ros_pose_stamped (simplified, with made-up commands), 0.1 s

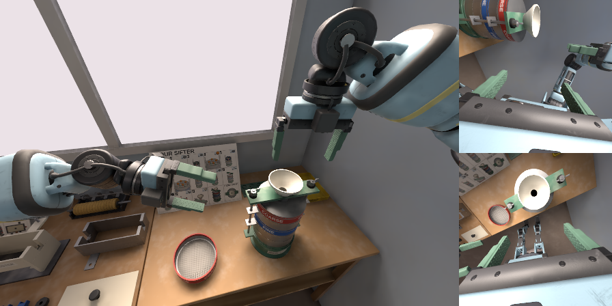R 401 -161 486, 0 0 -100, 0 -100 0, 110. L 344 59 420, -2 -95 -30, -12 -30 95, 110. Base. Camera 106 1 695, 82 1 -57, 1 -100 0
right_pose: {position: {x: 0.4009, y: -0.1615, z: 0.4862}, orientation: {x: 1.000, y: 0.000, z: 0.001, w: 0.000}}
right_gripper: {position: 0.1100}
left_pose: {position: {x: 0.3437, y: 0.0585, z: 0.4195}, orientation: {x: 0.805, y: -0.057, z: 0.027, w: 0.590}}
left_gripper: {position: 0.1100}
base: {forward: 0.0000, left: 0.0000, turn_left: 0.000}

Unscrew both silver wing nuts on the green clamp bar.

right_pose: {position: {x: 0.4011, y: -0.1617, z: 0.4867}, orientation: {x: 1.000, y: 0.000, z: 0.002, w: 0.000}}
left_pose: {position: {x: 0.3264, y: 0.0728, z: 0.3889}, orientation: {x: 0.834, y: -0.120, z: 0.027, w: 0.537}}
base: {forward: -0.0001, left: 0.0001, turn_left: 0.000}
